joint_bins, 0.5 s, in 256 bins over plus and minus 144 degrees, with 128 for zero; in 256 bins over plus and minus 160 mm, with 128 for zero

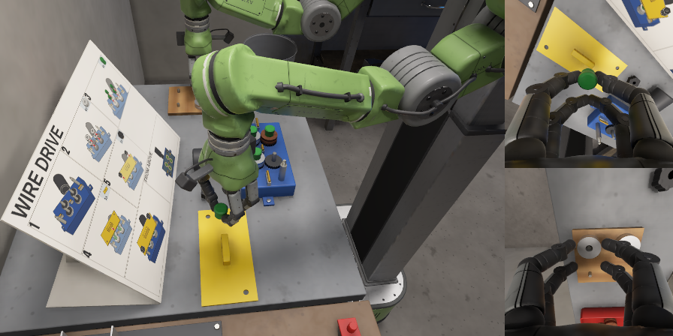R joints 3 3 25 82 125 142 33, 498 -216 53, 0 0 -100, 1 100 0, 34, tips 18 -25 147, 18 25 146, -18 25 147, -18 -25 147. L joints 12 -26 81 52 128 137 -119, 462 277 126, 0 1 -100, 56 -83 0, 12, tips 18 12 145, 18 -16 146, -18 -5 143, -18 5 143. Torso joints 811. Base. Camera 498 650 635, -13 -66 -74, -99 13 6

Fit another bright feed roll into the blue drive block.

128 129 124 128 133 121 133 69 128 128 128 128 128 128 128 128 128 128 128 128 128 128 128 128 128 128 128 0 128 128 128 128 128 128 128 128 128 128 128 128 128 128 128 128
